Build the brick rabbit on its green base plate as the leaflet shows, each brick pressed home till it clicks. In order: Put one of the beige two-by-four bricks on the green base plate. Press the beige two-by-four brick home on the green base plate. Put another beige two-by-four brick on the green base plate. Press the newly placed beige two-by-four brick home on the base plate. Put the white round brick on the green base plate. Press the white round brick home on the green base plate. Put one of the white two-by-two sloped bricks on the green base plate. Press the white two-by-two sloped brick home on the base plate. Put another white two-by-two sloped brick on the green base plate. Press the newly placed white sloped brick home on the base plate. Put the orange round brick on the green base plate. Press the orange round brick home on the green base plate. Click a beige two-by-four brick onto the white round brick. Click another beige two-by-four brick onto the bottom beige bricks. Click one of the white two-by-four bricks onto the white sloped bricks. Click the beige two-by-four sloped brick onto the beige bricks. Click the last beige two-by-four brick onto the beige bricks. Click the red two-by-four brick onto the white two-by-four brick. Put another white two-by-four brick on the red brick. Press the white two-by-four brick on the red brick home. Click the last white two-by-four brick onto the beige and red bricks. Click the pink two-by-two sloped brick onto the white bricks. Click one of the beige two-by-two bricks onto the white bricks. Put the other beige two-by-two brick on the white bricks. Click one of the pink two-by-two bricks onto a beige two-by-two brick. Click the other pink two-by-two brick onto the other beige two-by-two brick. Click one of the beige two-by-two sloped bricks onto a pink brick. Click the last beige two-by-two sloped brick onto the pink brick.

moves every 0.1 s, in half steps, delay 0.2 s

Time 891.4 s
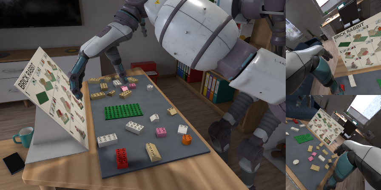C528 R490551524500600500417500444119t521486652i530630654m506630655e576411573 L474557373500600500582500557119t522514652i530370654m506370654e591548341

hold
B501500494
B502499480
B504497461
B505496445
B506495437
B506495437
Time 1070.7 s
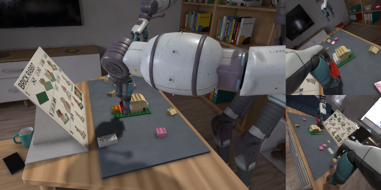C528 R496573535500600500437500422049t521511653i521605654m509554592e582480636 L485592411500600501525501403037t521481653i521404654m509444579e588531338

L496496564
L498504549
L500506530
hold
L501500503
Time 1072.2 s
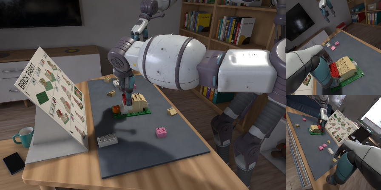C528 R496573535500600500437500422049t521511653i521605654m509554592e582480636 L485597429500600502527502404037t521481653i521404654m509444579e584535344

L502502505
L501502507
L501502503
L503500495
L503500499
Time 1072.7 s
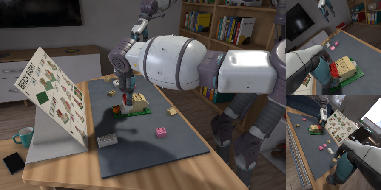C528 R496573535500600500437500422049t521511653i521605654m509554592e582480636 L485598430499600502527502404037t521481653i521404654m509444579e584536344

L500500504
hold
L498502499
L499506497
L499512497
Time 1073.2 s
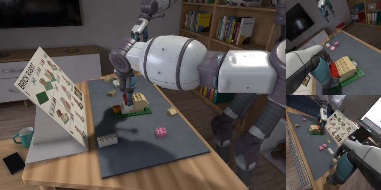C528 R496573535500600500437500422049t521511653i521605654m509554592e582480636 L486598430499600502527502404037t521481653i521404654m509444579e584536344

L499516497
L499520497
hold
L499520497499500497500
hold
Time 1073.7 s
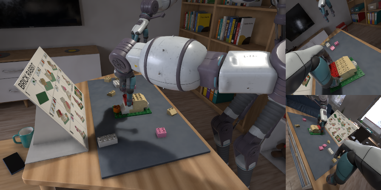C528 R497573535500600500437500422049t521511653i521605654m509554592e582480636 L485598430499600502527502404037t521481653i521404654m509444579e584536345

L501518498
hold
L501512498
L500504500
L500500500e500492496
L501500498
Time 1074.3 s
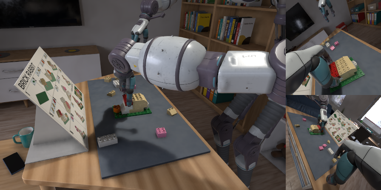C528 R497573535500600500437500422049t521511653i521605654m509554592e582480636 L485598430500600502527501404037t521481653i521404654m509444579e584536345

L504500497499502502500
L505500498
L503500502
L500502509
L500502509
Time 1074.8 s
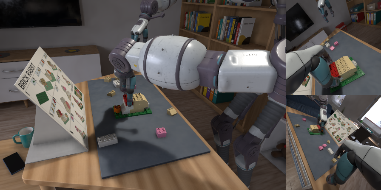C528 R496573535500600500437500422049t521511653i521605654m509554592e582480636 L486598429500600501526501404037t522481653i521404654m509444579e584535344

L503502499
hold
L501502503
L499502506
L499502502
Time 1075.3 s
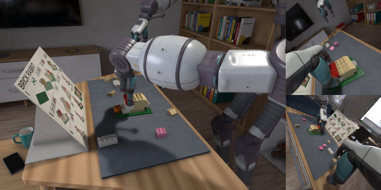C528 R496573535500600500437500422049t521511653i521605654m509554592e582480636 L486598430500600501526501404037t522481653i521404654m509444579e584535344

L499506497
L499512497
L499516497
L499522497
L499524497
